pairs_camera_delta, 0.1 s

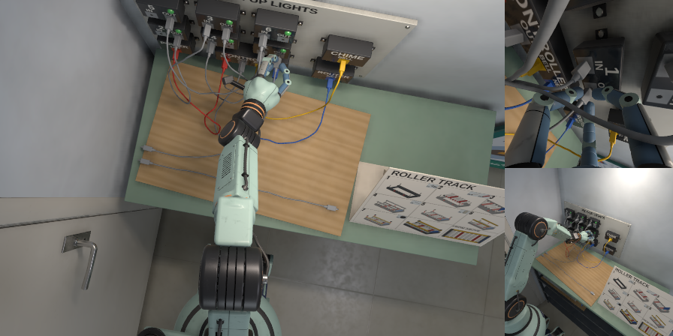R 60 -270 962, 36 -81 46, 68 -11 -73, 16, tips 0 -18 146, 12 7 145, -14 9 145. Base. Camera 2015, 2 -8 -100

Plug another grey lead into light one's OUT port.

position x=-1 y=+9 z=+2 rotation rx=-1.9 ry=+2.8 rz=-1.0 grip=+5 thumb thumb_x=+0 thumb_y=-1 thumb_z=+1 index index_x=+3 index_y=+2 index_z=+1 middle middle_x=-2 middle_y=+1 middle_z=+1 | base forward=+0 left=+0 turn_left=+0.0
